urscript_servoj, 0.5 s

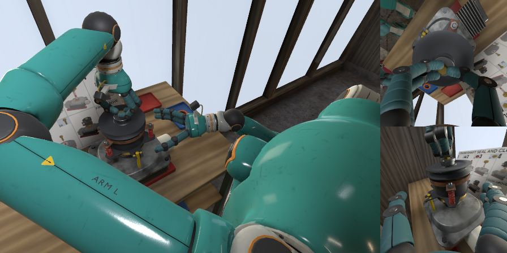R joints 20 21 -30 131 -153 42 -83, 424 38 228, 63 77 -10, 76 -64 -10, 126, tips 0 -82 142, 12 80 143, -12 80 143. L joints 106 48 -77 85 -76 93 91, 502 106 280, -1 0 -100, 85 52 -1, 7, tips 0 14 130, 12 -8 130, -12 -14 130. Torso joints 479. Base. Camera 72 326 708, 44 -55 -71, -74 -67 7
servoj([0.3543, 0.3631, -0.5162, 2.2851, -2.6727, 0.7306, -1.4411]) # right
rq_move(0) # right
set_thumb([0.000, -0.082, 0.142]) # right
set_index([0.012, 0.080, 0.143]) # right
set_middle([-0.012, 0.080, 0.143]) # right
servoj([1.8435, 0.8439, -1.3382, 1.4757, -1.3257, 1.6245, 1.5804]) # left
rq_move(240) # left
set_thumb([0.000, 0.014, 0.130]) # left
set_index([0.012, -0.008, 0.130]) # left
set_middle([-0.012, -0.014, 0.130]) # left
set_torso([0.479])
set_base([0.000, 0.000, 0.0000])

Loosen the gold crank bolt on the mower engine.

servoj([0.3541, 0.3627, -0.5164, 2.2862, -2.6735, 0.7320, -1.4410]) # right
set_thumb([0.000, -0.081, 0.142]) # right
servoj([1.8873, 0.8594, -1.4103, 1.4927, -1.2786, 1.5756, 2.6676]) # left
rq_move(255) # left
set_thumb([0.000, 0.003, 0.124]) # left
set_index([0.012, -0.003, 0.127]) # left
set_middle([-0.012, -0.008, 0.127]) # left
set_base([0.000, 0.000, -0.0005])
